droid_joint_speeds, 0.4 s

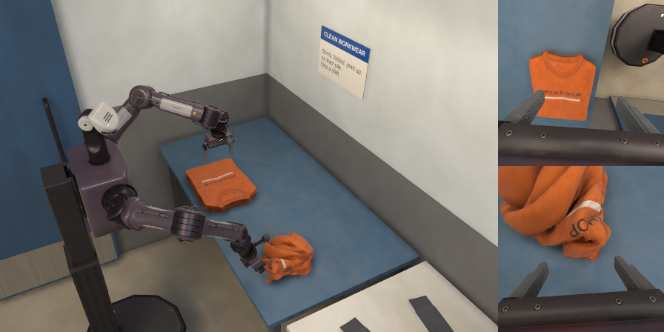R joints -52 123 15 105 -26 -7 128, 523 -384 872, 42 0 -91, 0 -100 0, 101. L joints 136 -6 -135 68 -75 57 -121, 549 54 1153, 0 14 -99, -100 0 0, 110. Torso joints 742. Base. Camera -57 -1422 2237, 37 72 -58, 89 -46 -1

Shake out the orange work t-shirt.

[-0.45, 0.23, 0.14, -0.30, 0.23, 0.00, 0.11, 0.08, 0.01, 0.00, 0.00, 0.00, 0.00, 0.00, 0.00, 0.00, -0.002, 0.000, 0.000, 0.000]
